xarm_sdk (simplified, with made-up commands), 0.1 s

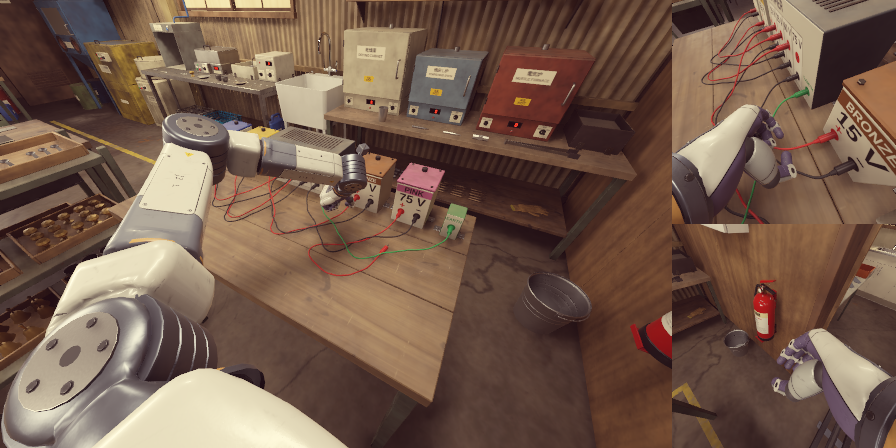R 526 -289 302, 42 28 -86, 55 -84 0, 22, tips 15 29 124, 21 65 126, 4 65 125, -12 66 122, -28 68 109. L 632 436 64, 44 -9 -89, 13 -98 17, 12, tips 17 -28 107, 17 -66 108, 7 -43 74, -10 -41 64, -22 -40 58. Base. Head 39 41. Camera 116 53 548, 59 47 -66, 62 -78 0
right.set_servo_cartesian([525.6, -288.8, 302.0, -179.8, -30.4, 33.2])
right.set_gripper_position(191)
right.move_thumb(15.1, 28.7, 124.4)
right.move_index(21.0, 65.2, 125.7)
right.move_middle(4.1, 65.3, 125.0)
right.move_ring(-12.4, 66.2, 121.8)
right.move_little(-27.5, 67.8, 109.2)
left.set_servo_cartesian([632.1, 435.8, 64.3, 169.3, -24.6, 12.3])
left.set_gripper_position(102)
left.move_thumb(17.0, -28.0, 106.6)
left.move_index(17.4, -65.9, 107.6)
left.move_middle(6.7, -43.1, 73.9)
left.move_ring(-9.8, -40.8, 64.5)
left.move_little(-21.6, -39.5, 58.1)
base.move(0.0, 0.0, 0.0)
head.move(38.6, 41.2)

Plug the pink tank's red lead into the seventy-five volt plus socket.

right.set_servo_cartesian([525.2, -288.8, 302.3, -179.8, -30.4, 33.2])
right.set_gripper_position(189)
right.move_thumb(15.0, 28.4, 124.4)
right.move_index(21.0, 65.1, 126.0)
right.move_middle(4.1, 64.8, 125.5)
right.move_ring(-12.5, 66.4, 121.8)
right.move_little(-27.4, 67.7, 109.2)
left.set_servo_cartesian([613.0, 380.0, 58.9, 172.1, -26.0, 9.0])
left.set_gripper_position(104)
left.move_thumb(16.5, -27.9, 106.5)
left.move_index(17.3, -65.4, 107.6)
left.move_middle(6.6, -43.1, 74.0)
left.move_ring(-9.8, -40.8, 65.3)
left.move_little(-21.6, -39.5, 59.7)
base.move(0.0, 0.1, 0.0)
